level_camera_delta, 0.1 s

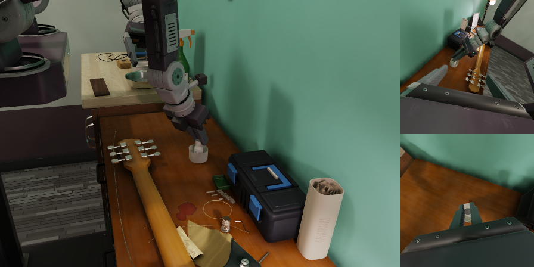R 14 445 854, 32 84 43, 81 -1 -59, 16. L -132 271 1007, 33 56 -76, -86 -17 -49, 110. Camera 1251, 1 45 89, 100 -3 0

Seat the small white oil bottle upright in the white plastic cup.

R500505500500500500484 L500500500
